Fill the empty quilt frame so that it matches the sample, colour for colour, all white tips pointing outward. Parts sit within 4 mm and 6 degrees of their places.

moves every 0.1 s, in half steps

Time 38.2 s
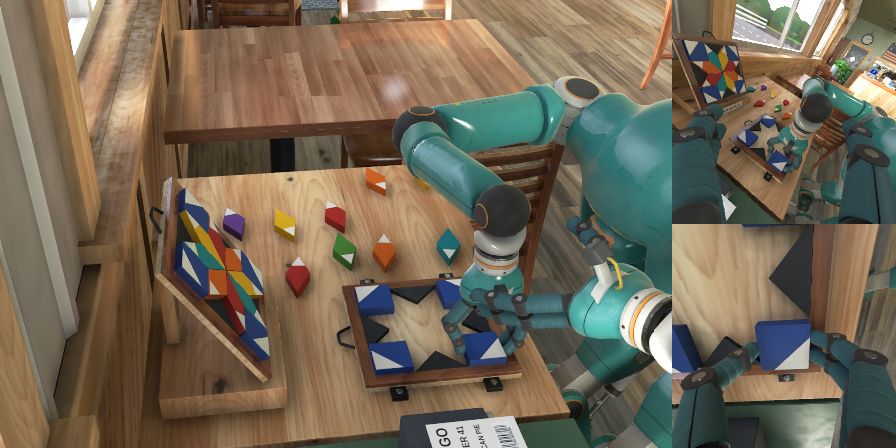C533 R552691464500600500599500513053t500465645i512535646m488535646e533639536 L553624423451521585577465553126t500575645i512426647m488426647e620674386

R500492500t500498500i500503500m500503500
R500478500t500497500i500504500m500504500
R500464500t500494500i500506500m500506500
R500454500i500504500m500504500
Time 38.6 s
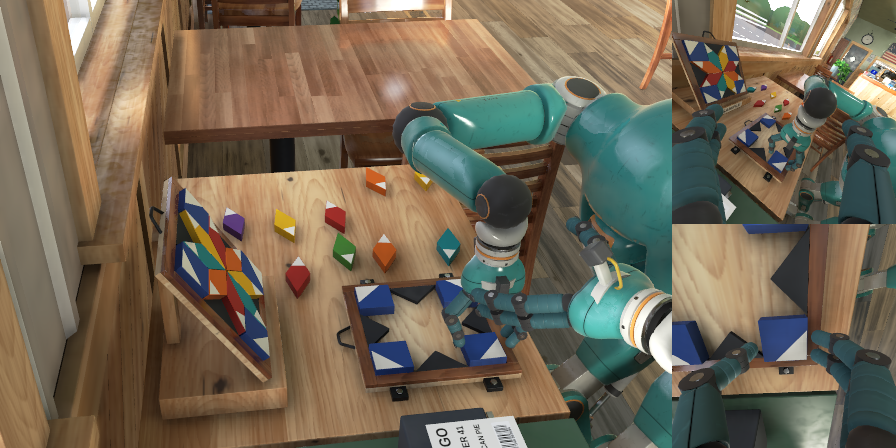C533 R552686464500600500599500513060t500461645i512539646m488539646e533637536 L553624423451521585577465553126t500575645i512426647m488426647e620674386

R500454502i500503500m500503500
R500470500
hold
hold
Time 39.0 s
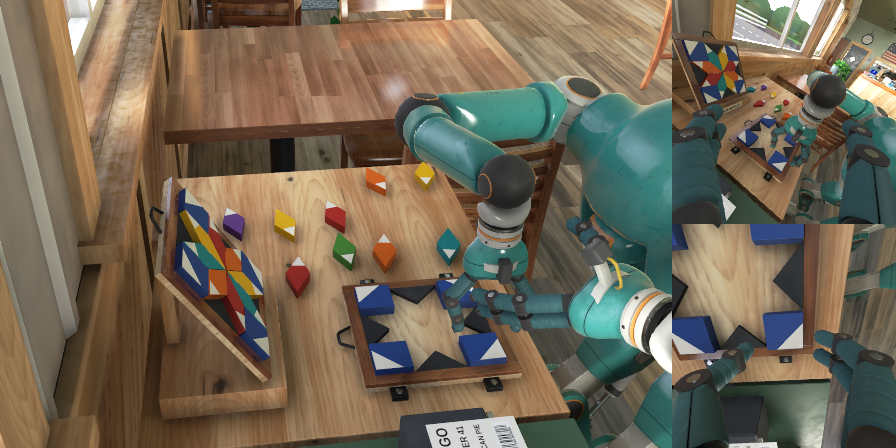C533 R552679464500600500599500512067t500457645i512541646m488541646e533633535 L553624423451521585577465553126t500575645i512426647m488426647e620674386

hold
Rt500498501i500502501m500502501
Rt500490502i500510502m500510502
Rt500479503i500521502m500516502
Rt500476501i500524501m500526500
Rt500479499i500523498m500520499
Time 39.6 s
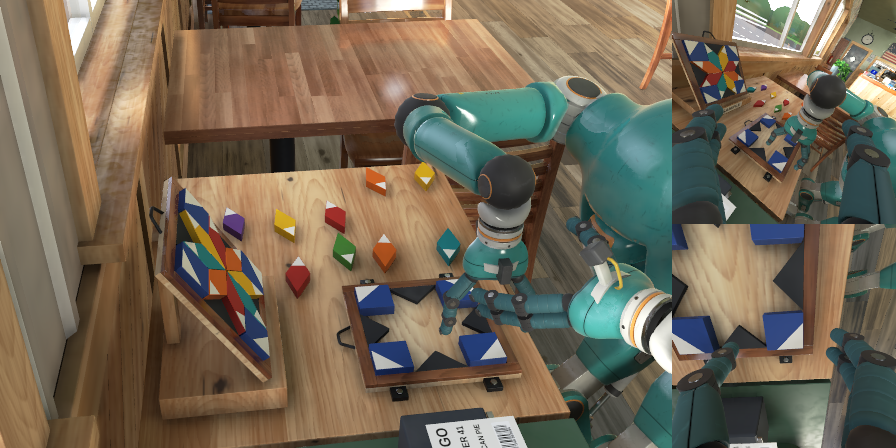C533 R552679464500600500599500512102t500439648i512559649m488557649e534633535 L553624423451521585577465553126t500575645i512426647m488426647e620674386

Ri500515498m500517498
Rt500491497
Rt500495498
Rt500498499
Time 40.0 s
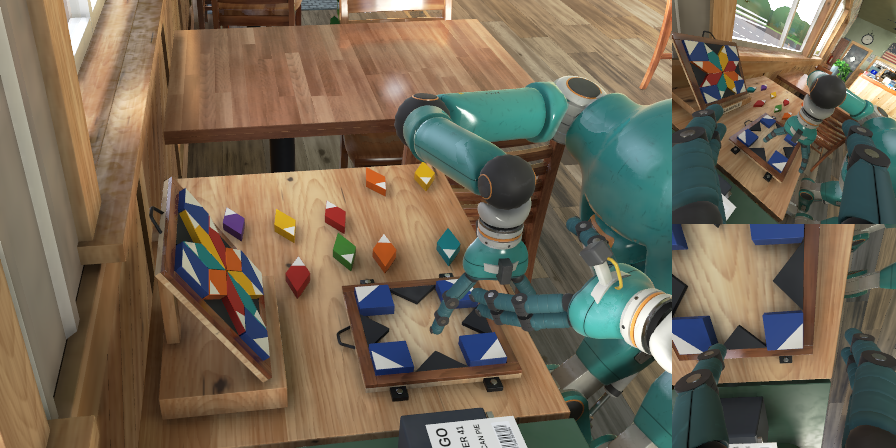C533 R552679464500600500599500512126t500425645i512574647m488574647e534633535 L553624423451521585577465553126t500575645i512426647m488426647e620674386

R501500506500502500500t500509500i500491500m500492500
R499500518500506500500t500513500i500488500m500488500
R499502537500510500500t500512500
R498502555500512500500t500509499i500490499m500490499
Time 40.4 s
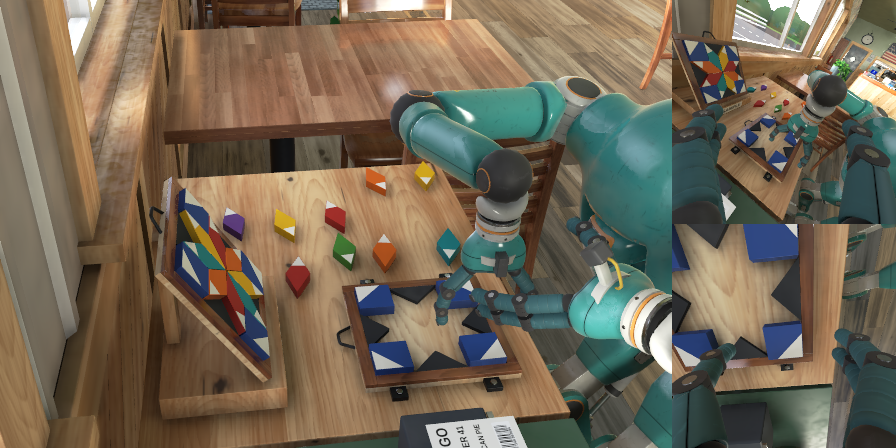C533 R552680470500600500600500507107t500437646i512563647m488562647e532633539 L553624423451521585577465553126t500575645i512426647m488426647e620674386

R496502566502514500500t500506500i500490500m500489500
R497502570502518500500t500506500i500489500m500489500
R497502572500518500500t500506500i500489500m500488500
R497502570500516500500t500507500i500489499m500489498
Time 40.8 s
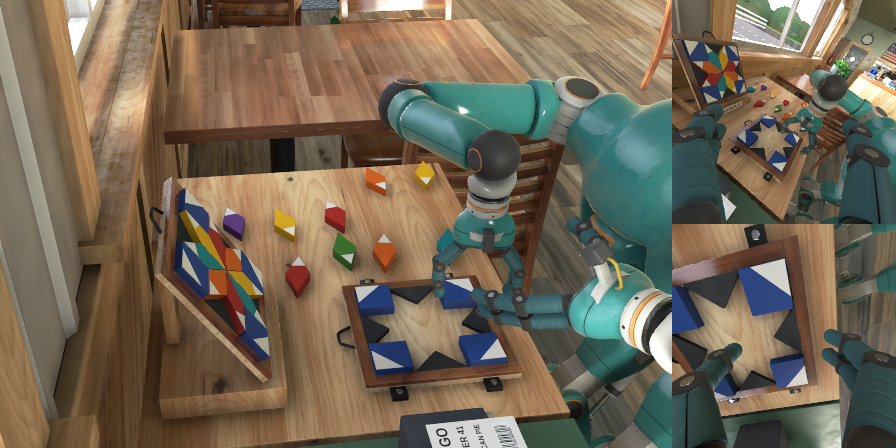C533 R551680483500600500600500496090t500444646i512552647m488551647e528634553 L553624423451521585577465553126t500575645i512426647m488426647e620674386

R497502572502518500500t500507500i500489495m500489494
R497502572502518498500t500508500i500488490m500488488
R497502570500518500500t500508499i500487485m500488486
R497502572500518500500t500508495i500496493m500496493
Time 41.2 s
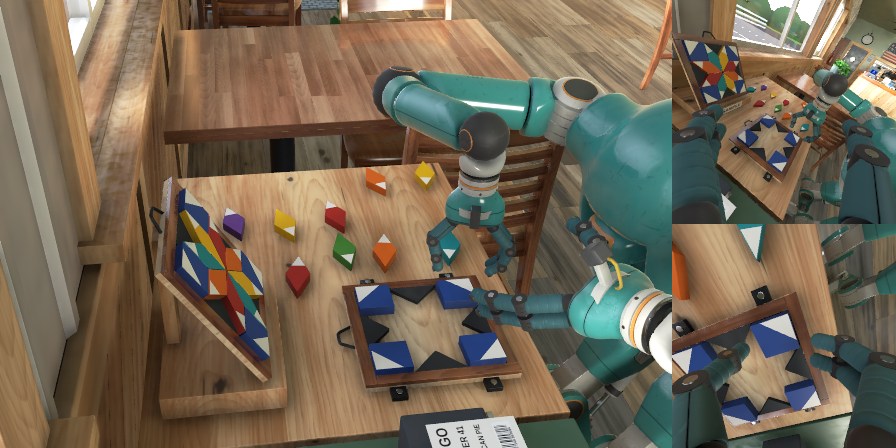C533 R551681501500600499598500481062t500454645i512534635m488533634e526635569 L553624423451521585577465553126t500575645i512426647m488426647e620674386

R497502572502516500500t500509491i500497493m500497494
R497502572502516500500t500509488i500499496e509492572
R497506572502518500500t500506492e513492579
R497512570500518500500t500503495i500499499
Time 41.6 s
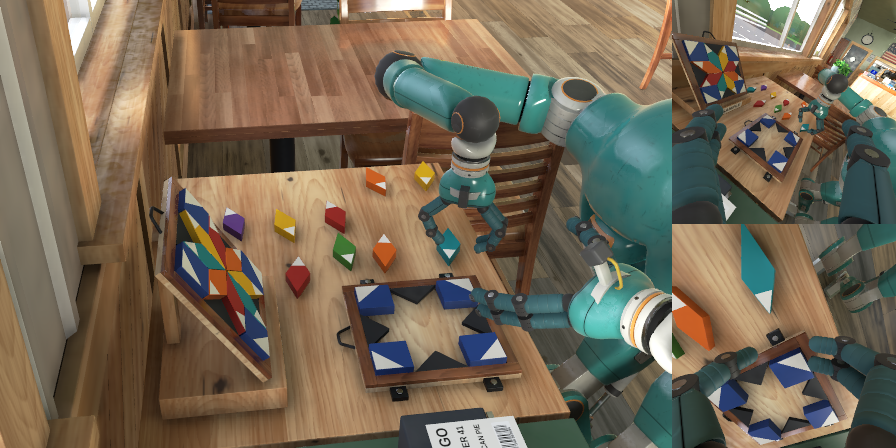C533 R550681515500600500595500470051t500464634i512532631m488532631e528633585 L553624423451521585577465553126t500575645i512426647m488426647e620674386

R497518570500516500500t500502496
R497524570502516498500t500503498i500499500m500499500
R498524564502516498500t500501502i500497500m500498500
R498522553500514500500t500499501i500499500m500500501
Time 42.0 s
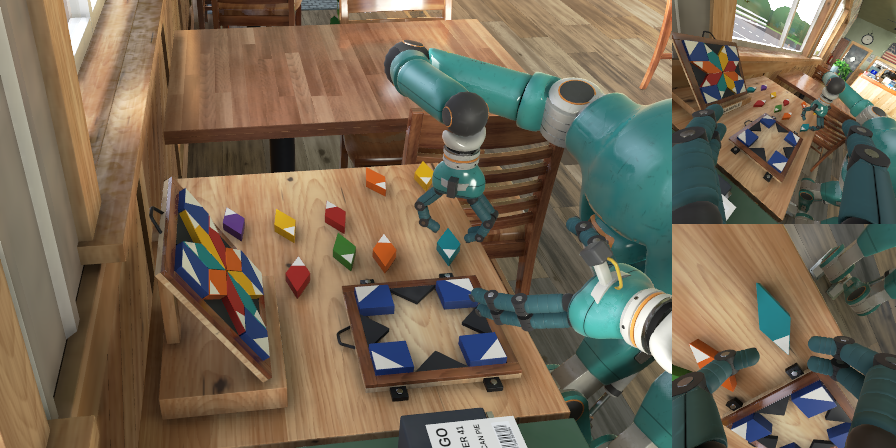C533 R549686532500600500590500457047t500466632i512531631m488531630e533635603 L553624423451521585577465553126t500575645i512426647m488426647e620674386

R499516539500510500500t500501498i500501500m500501500
R499512525500506500500m500501500
R498506513i500501500
hold
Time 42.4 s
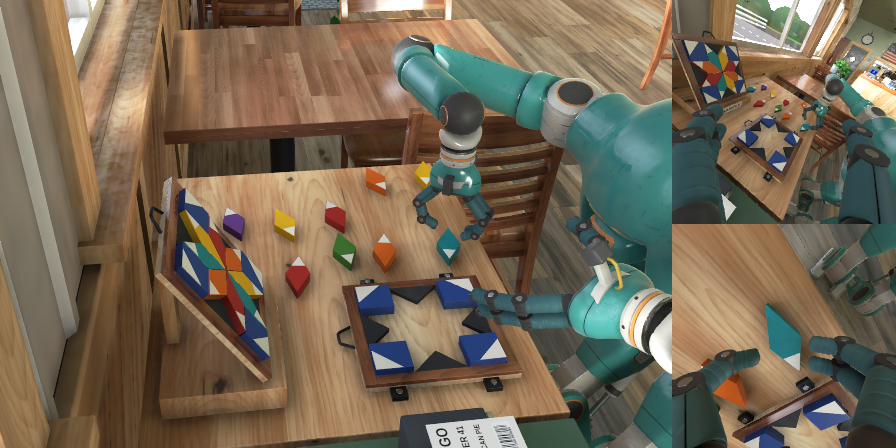C533 R549689537500600499588500453047t500467630i512532631m488532631e537635610 L553624423451521585577465553126t500575645i512426647m488426647e620674386

hold
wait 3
R499506494500502500500
R498510490
R499514492502502500500
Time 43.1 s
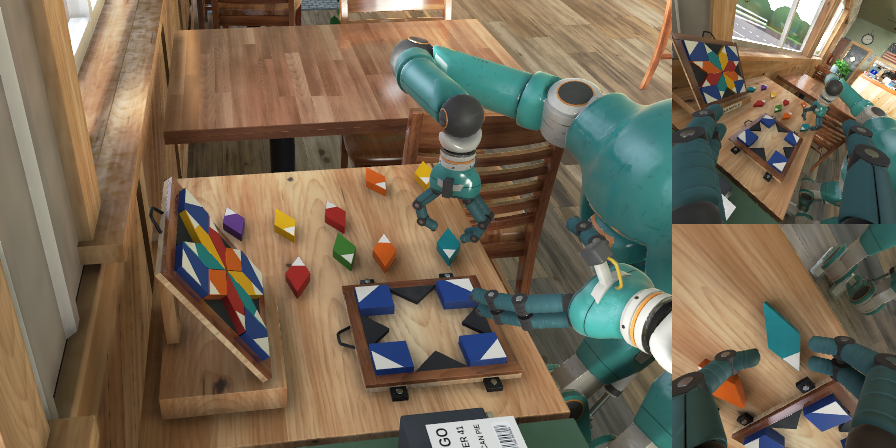C533 R549689536500600500588500452047t500468630i512532631m488532631e536636609 L553624423451521585577465553126t500575645i512426647m488426647e620674386

R499518494
R500520498
R500520500
R500516500
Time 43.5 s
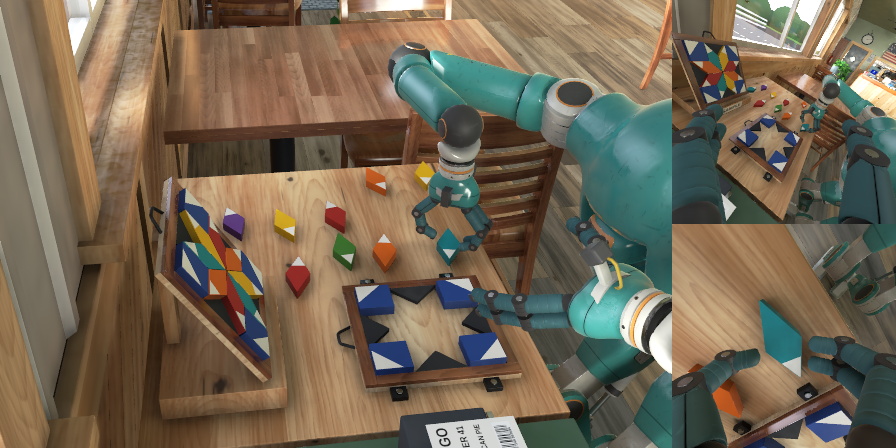C533 R549694535500600501588500452047t500468630i512532631m488532631e535638608 L553624423451521585577465553126t500575645i512426647m488426647e620674386

R500510500t500503500i500496500m500496500
Rt500504500i500495500m500495500
Ri500495500m500495500
Rt500506500i500495500m500495500
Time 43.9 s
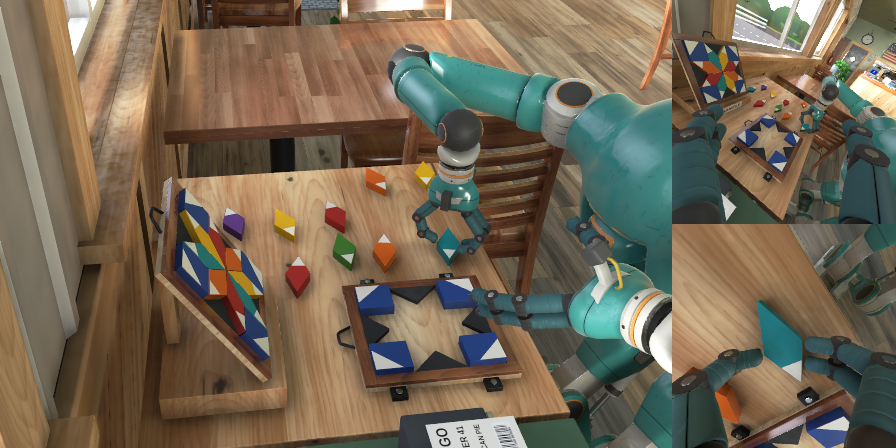C533 R549695535500600501588500452040t500471630i512528631m488528631e535639608 L553624423451521585577465553126t500575645i512426647m488426647e620674386

Ri500495500m500495500
Ri500495500m500495500
Rt500498500i500499500m500499500
Rt500500499i500499499m500499499
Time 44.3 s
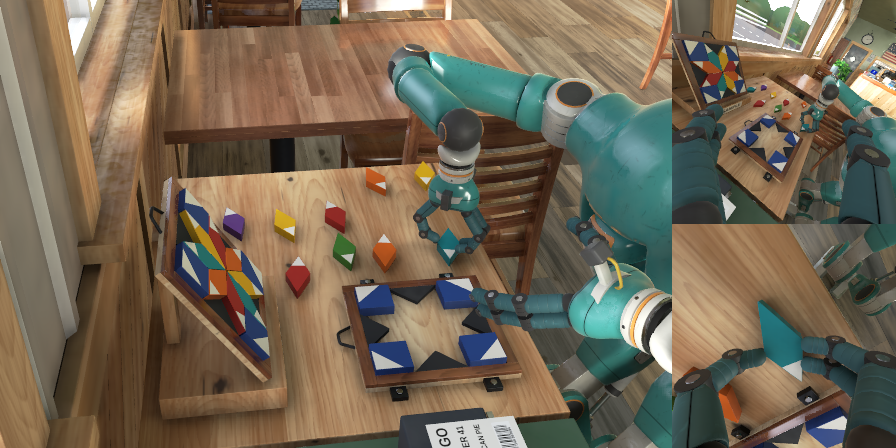C533 R549695535500600500588500452034t500473630i512524631m488524631e535639608 L553624423451521585577465553126t500575645i512426647m488426647e620674386

R498498500t500502498i500499499m500499499
R500484500i500499499m500498499
R499466496498498500500t500504499i500497499m500497499
R500462478498486500500i500496499m500496499e490478478
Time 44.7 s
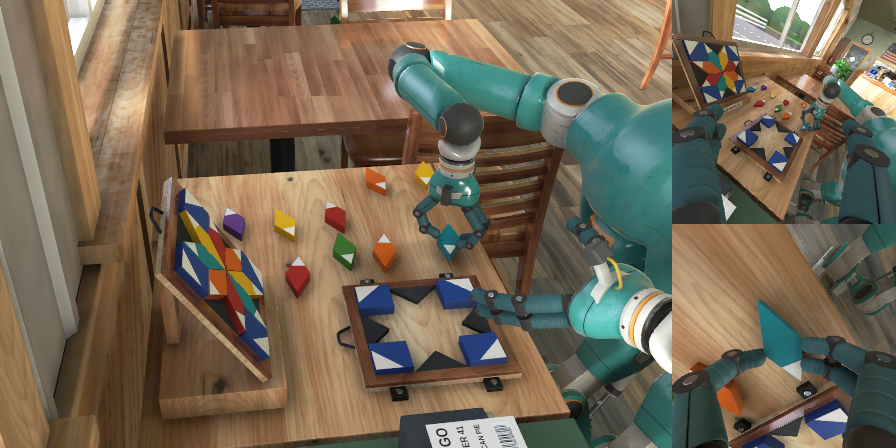C533 R549693535500600500588500452033t500473629i512524630m488524630e535637608 L553624423451521585577465553126t500575645i512426647m488426647e620674386

R497468452500468500500t500505499i500495499m500495499
R495474418502444500500t500505498
R494482391500424500500t500506498
R495492375500414500500i500495498m500495498
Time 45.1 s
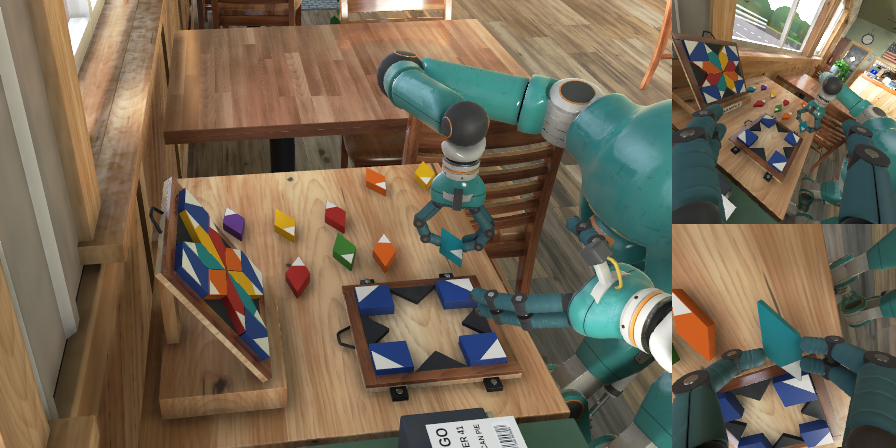C533 R548686518500600500600500490033t500473630i512523631m488523631e528637589 L553624423451521585577465553126t500575645i512426647m488426647e620674386

R496498371500412500500
R496502372498414500500
R495506377498416500500
R494506393498426500500e511498404
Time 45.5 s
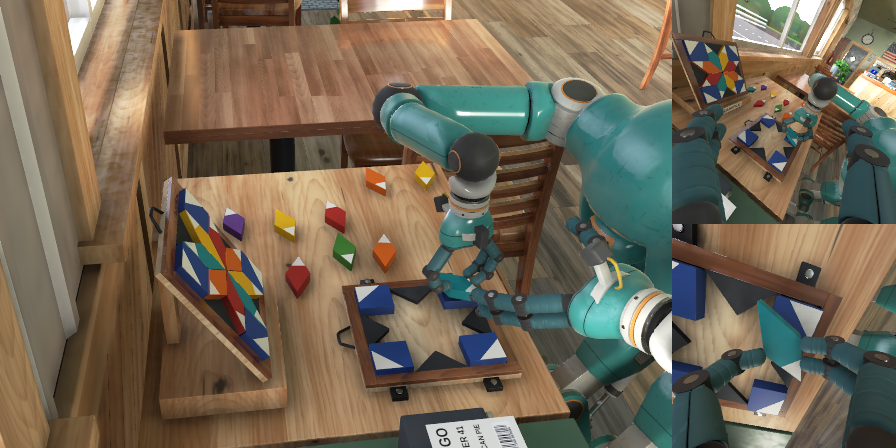C533 R547686490501600501585499553033t500473630i512523631m488523631e526640560 L553624423451521585577465553126t500575645i512426647m488426647e620674386

R496504411498438500500e514496422
R497502442496458501500
R498504468498478500500
R497500486498490502500
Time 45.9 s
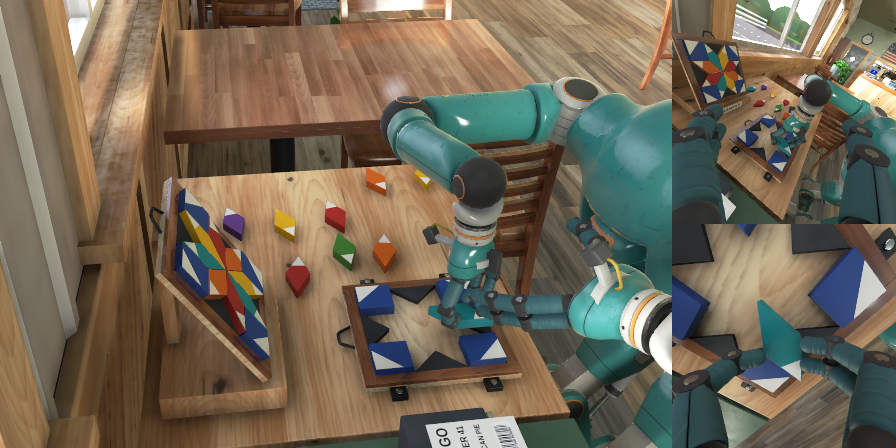C533 R546687476501600501562499578033t500473630i512523631m488523631e529640547 L553625423451521585577465553126t500575645i512426647m488426647e620674386

hold
hold
R498500500
hold
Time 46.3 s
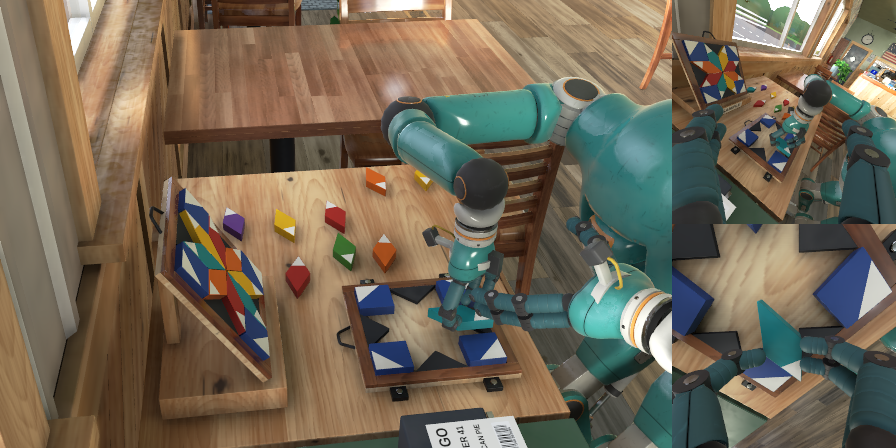C533 R546687475500600500561500579033t500473630i512523631m488523631e529640547 L553624423451521585577465553126t500575645i512426647m488426647e620674386

hold
hold
R500502500
R498506502
R498510502
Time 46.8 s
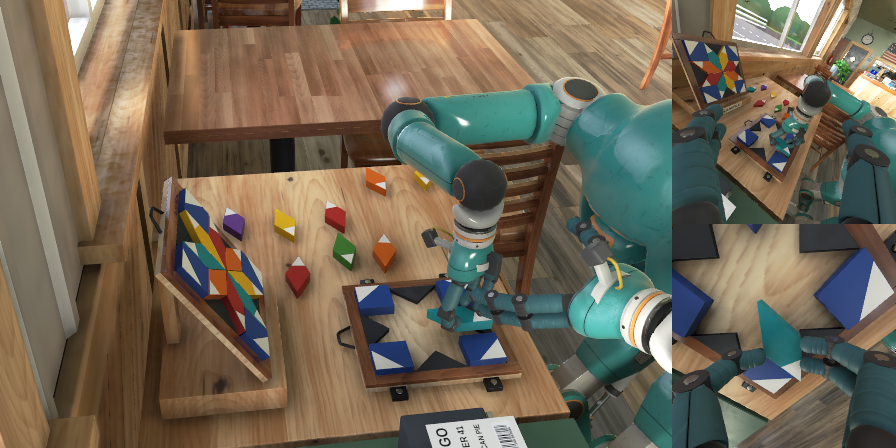C533 R546688476500600500561500579033t500473630i512523631m488523631e529640547 L553624423451521585577465553126t500575645i512426647m488426647e620674386

R498512500
R500510498
R500510498
R500510498
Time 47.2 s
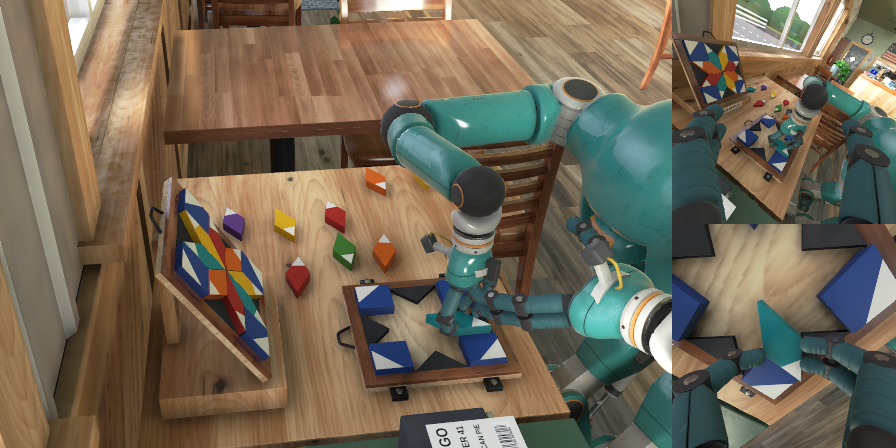C533 R546690475500600500561500579033t500473630i512523631m488523631e528641547 L553624423451521585577465553126t500575645i512426647m488426647e620674386

R500512498
R502512498
R504508499
R506504501
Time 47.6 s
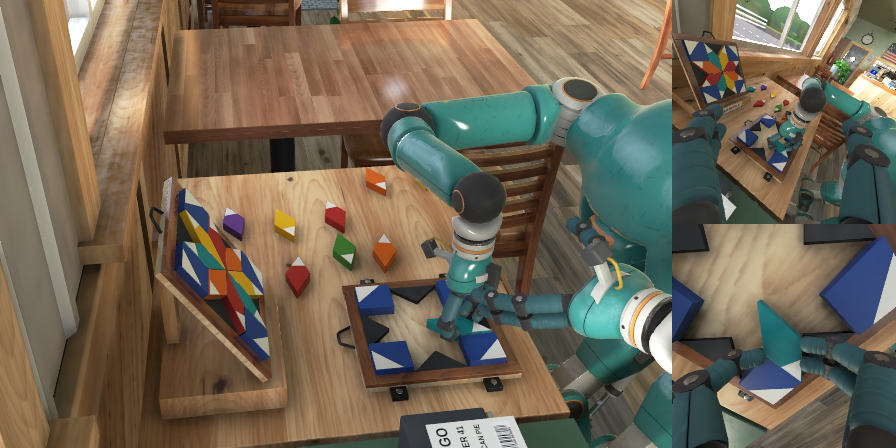C533 R546692475500600500561500579033t500473630i512523631m488523631e529643547 L553624423451521585577465553126t500575645i512426647m488426647e620674386

hold
R502500500
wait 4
Rt500505498i500497499m500497499
R500498500t500501500i500499500m500499500
R500496500t500499500i500501500m500501500
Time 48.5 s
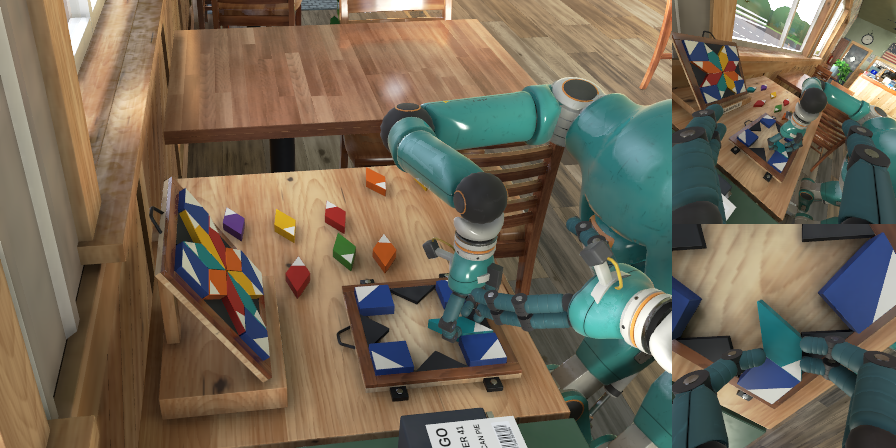C533 R547692475500600500561500579033t500473630i512523631m488523631e529643546 L553624423451521585577465553126t500575645i512426647m488426647e620674386

R500492500t500497500i500503500m500503500
R500478500t500496500i500504500m500504500
R499468504t500494500i500508500m500508500
R490474522500506500500i500506500
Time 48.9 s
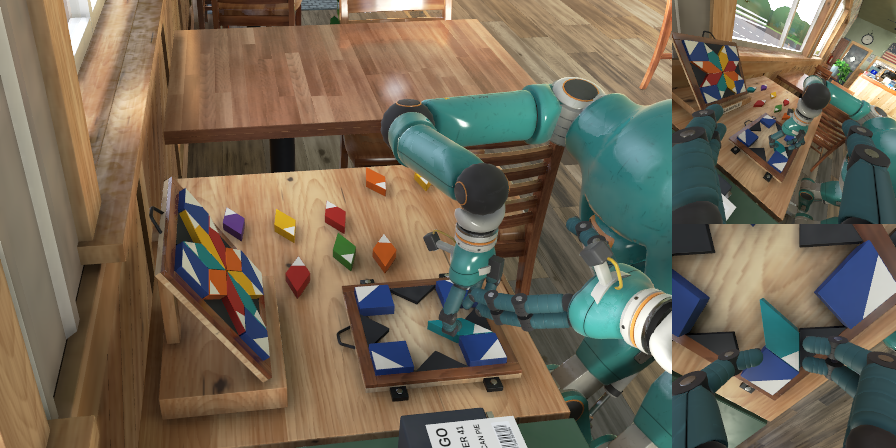C533 R547689475500600500561500579039t500470630i512526631m488526631e529640547 L553624423451521585577465553126t500575645i512426647m488426647e620674386

R478488547500512500500
R462496580500520500500
R449498605500528500500
R441502621500532498500
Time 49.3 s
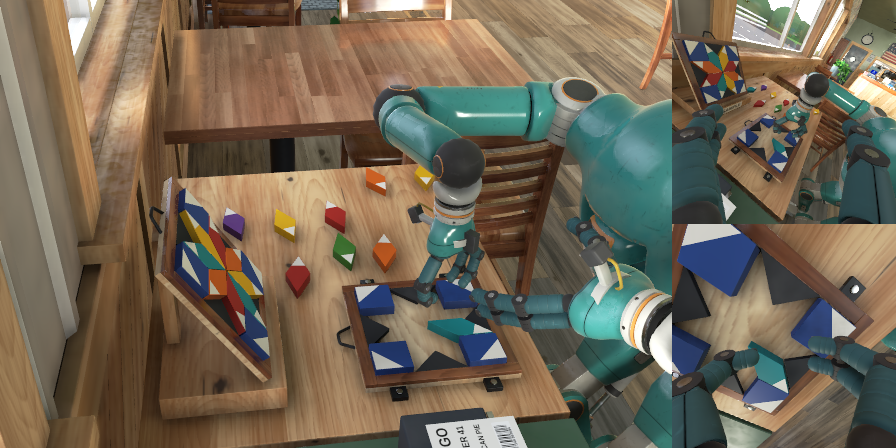C533 R540686488500600500570500571048t500467630i512531631m488532631e526640564 L553625423451521585577465553126t500575645i512426647m488426647e620674386

R442506623500532498500
R442508623502534500500
R445510618502532500500
R452510603502528500500e531488602
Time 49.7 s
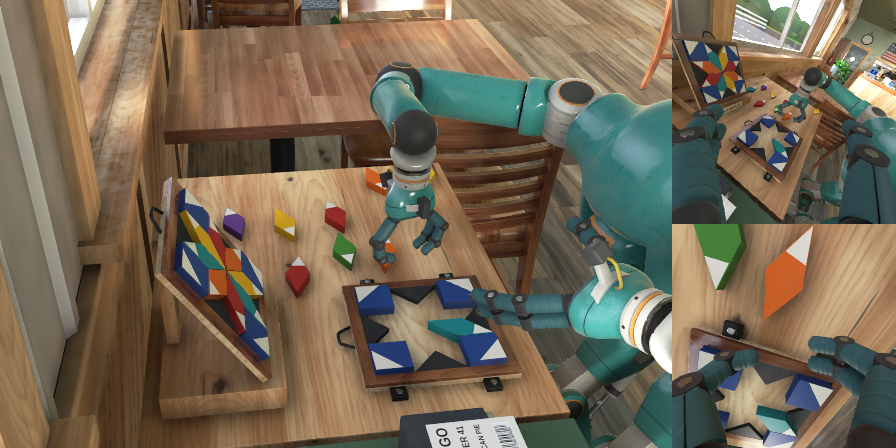C533 R526687519500600500587500549048t500466630i512531631m488532631e529641592 L553624423451521585577465553126t500575645i512426647m488426647e620675386

R461508585502522500500
R474506556500514500500
R486504531500508500500
R492502512
